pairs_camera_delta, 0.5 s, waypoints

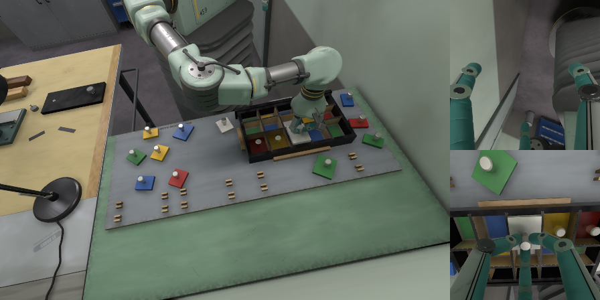R 249 -75 694, 10 52 85, -92 -28 28, 14, tips 0 -14 146, 13 8 146, -13 8 146. L 174 -539 687, 26 15 95, -52 85 1, 142, tips 0 82 147, 71 -41 147, -71 -41 147. Base. Camera 679, -11 -51 -85

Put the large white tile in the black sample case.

R: position x=+1 y=+7 z=+12 grip=-14 thumb thumb_x=+0 thumb_y=+12 thumb_z=-6 index index_x=-17 index_y=-8 index_z=-10 middle middle_x=+17 middle_y=-9 middle_z=-10 | L: position x=+0 y=+0 z=+0 | base forward=+0 left=+0 turn_left=+0.0
